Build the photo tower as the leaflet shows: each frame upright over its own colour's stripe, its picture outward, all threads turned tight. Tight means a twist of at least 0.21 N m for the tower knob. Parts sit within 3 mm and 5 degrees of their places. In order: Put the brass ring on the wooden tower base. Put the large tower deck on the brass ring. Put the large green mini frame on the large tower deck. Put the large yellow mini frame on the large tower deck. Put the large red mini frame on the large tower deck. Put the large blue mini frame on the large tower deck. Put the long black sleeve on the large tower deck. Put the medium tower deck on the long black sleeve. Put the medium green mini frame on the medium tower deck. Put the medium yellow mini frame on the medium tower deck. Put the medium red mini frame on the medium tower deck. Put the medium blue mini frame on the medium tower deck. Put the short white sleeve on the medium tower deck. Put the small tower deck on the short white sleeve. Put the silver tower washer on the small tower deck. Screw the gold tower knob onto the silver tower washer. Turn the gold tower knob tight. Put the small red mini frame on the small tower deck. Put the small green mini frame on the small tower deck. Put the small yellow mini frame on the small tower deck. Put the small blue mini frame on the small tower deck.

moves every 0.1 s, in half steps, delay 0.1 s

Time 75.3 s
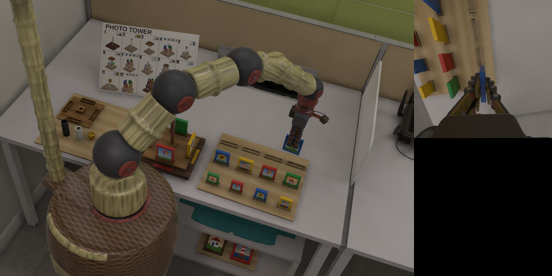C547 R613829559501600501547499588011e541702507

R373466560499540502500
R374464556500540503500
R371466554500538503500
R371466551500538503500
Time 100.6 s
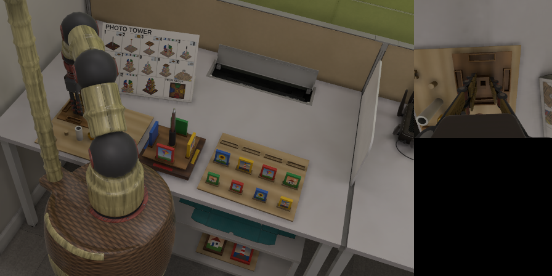C547 R402856609500600499530500595031e427711540

hold
hold
hold
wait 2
R501474498
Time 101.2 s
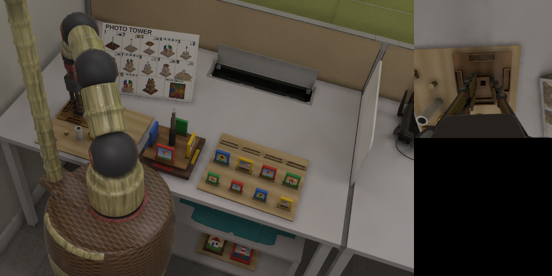C547 R402856609500600499530500595030e427711540

R507446495
R523416488
R546404473
R573402460
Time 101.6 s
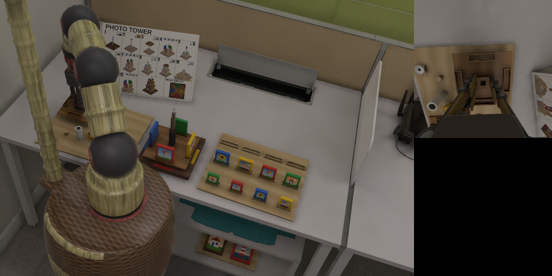C547 R406842607500600500530500595030e431698535

R595410449
R605416444
R607418444
R605418444
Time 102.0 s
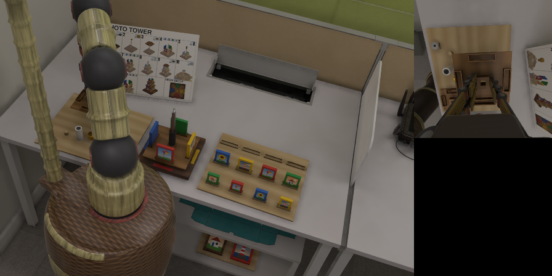C547 R426825597500600501530499595030e443680525

R606418443
R605416444
R606418443
R609420443
